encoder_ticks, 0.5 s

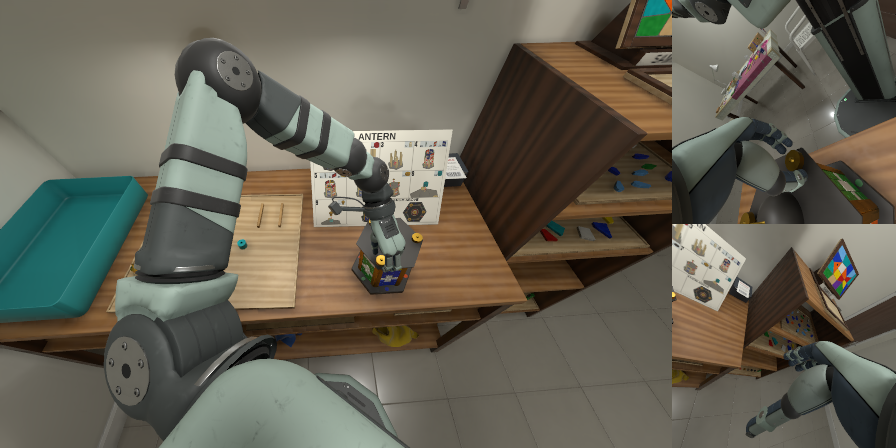R joints 169 53 58 123 79 -21 -25, 404 -252 422, 1 0 -100, 100 0 1, 81, tips 13 -10 103, 18 89 104, 3 90 105, -11 90 102. L joints 130 24 25 106 1 -46 -116, 415 110 169, 1 -1 -100, 49 87 0, 34, tips 13 -16 104, 19 -63 105, 5 -63 105, -8 -34 55. Torso joints 738. Base. Head 33 53. Camera 116 40 683, 51 33 -80, 55 -84 0
3973,2649,2705,3448,2948,1806,1767,81,13,-10,103,18,89,104,3,90,105,-11,90,102,3529,2323,2333,3252,2060,1520,731,34,13,-16,104,19,-63,105,5,-63,105,-8,-34,55,738,0,0,2048,2425,2648

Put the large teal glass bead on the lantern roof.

3972,2648,2706,3448,2947,1806,1768,81,13,-10,103,18,89,104,3,90,105,-11,90,102,3586,2365,2303,3249,2067,1472,736,37,12,-14,104,19,-65,105,5,-65,105,-8,-34,55,738,0,0,2048,2424,2647
